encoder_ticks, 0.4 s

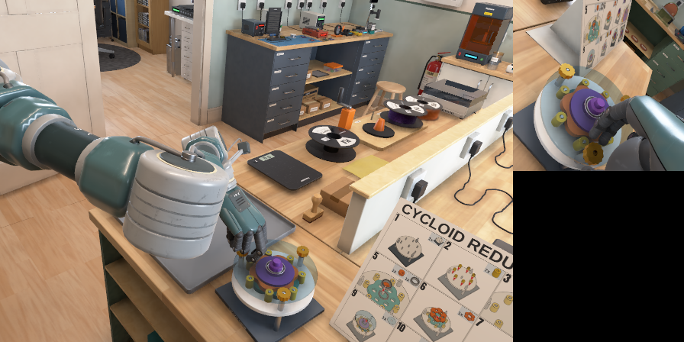R joints 91 78 -111 125 -130 98 -47, 397 -383 123, 0 0 -100, 14 -99 0, 32, tips 15 23 125, 24 70 126, 7 70 125, -10 40 66, -21 39 60. Torso joints 771. Base. Camera -46 -775 659, 65 56 -51, 70 -70 12
3083,2938,782,3471,574,3165,1509,32,15,23,125,24,70,126,7,70,125,-10,40,66,-21,39,60,771,0,0,2048

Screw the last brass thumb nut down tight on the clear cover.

3061,3139,793,3538,431,2784,948,33,15,23,125,24,71,126,7,70,125,-10,40,65,-21,40,59,771,0,0,2048
